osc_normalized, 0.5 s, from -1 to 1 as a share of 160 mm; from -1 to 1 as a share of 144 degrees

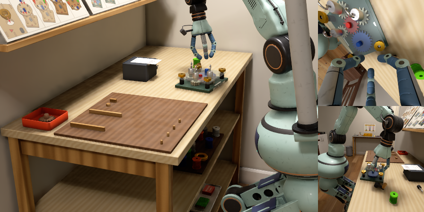R 313 -357 97, -23 13 -97, 32 -93 -20, 36, tips 0 -26 146, 22 13 146, -22 13 146. Base. Camera -100 1387 554, 32 -88 -36, -94 -33 -1

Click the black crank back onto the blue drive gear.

[0.116, -0.310, -0.132, 0.088, -0.009, 0.251, 0.49, 0.000, 0.000, 0.000, 0.000, 0.000, 0.000, 0.000, 0.000, 0.000, 0.000, 0.000, 0.000]
